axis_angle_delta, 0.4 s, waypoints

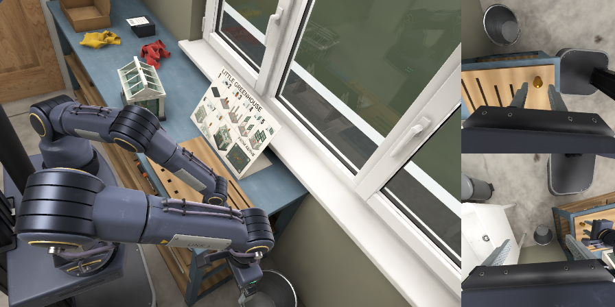R 361 -393 1106, 0 0 -100, 0 100 0, 110. L 431 -142 842, 0 0 -100, -100 1 0, 40. Base. Camera 141 -576 1845, 38 53 -76, 90 -42 16

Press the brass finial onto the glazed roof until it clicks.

right position: 0.0 0.0 0.0
left position: 0.1 0.0 -3.2; rotation: -0.89 -0.46 0.05 0.1
base: 0.0 0.0 0.0
